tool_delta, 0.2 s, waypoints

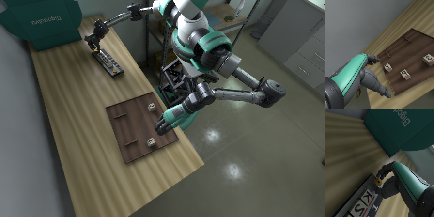R -386 739 862, 0 100 -1, -83 1 56, 27, tips 14 26 124, 24 69 125, 6 68 124, -9 40 58, -22 40 52. L 84 611 280, 0 100 1, 92 0 40, 96, tips 15 12 123, 21 -106 124, 4 -106 125, -13 -107 122, -28 -104 102. Base. Camera 786, 8 86 50, 100 -9 0

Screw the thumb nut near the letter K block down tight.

R500500499500500476500t500500500i500501500m500500500l501500500 L500500500 B500500500
